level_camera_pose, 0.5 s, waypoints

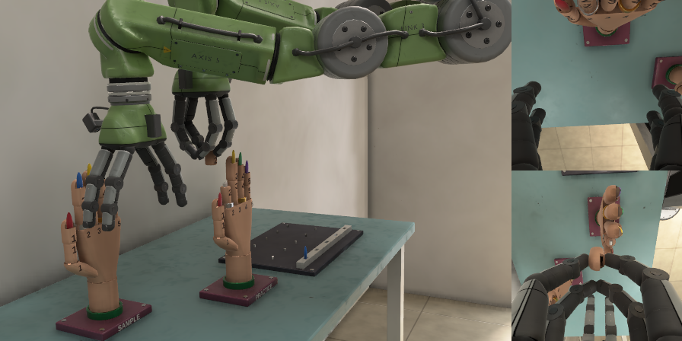R -91 117 932, 0 100 1, 88 1 -48, 13, tips 18 -14 146, 18 15 146, -18 4 146, -18 -6 146. L -175 179 781, 1 100 0, 54 0 84, 126, tips 18 74 147, 18 -74 147, -18 -74 147, -18 74 147. Base. Camera 1185, -1 16 99, 100 3 0
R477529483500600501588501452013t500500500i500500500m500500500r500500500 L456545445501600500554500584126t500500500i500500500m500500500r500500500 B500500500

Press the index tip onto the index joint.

R482530480500600500588500452000t500513495i500480492m500482490r500518491 L456544445501600500554500584126
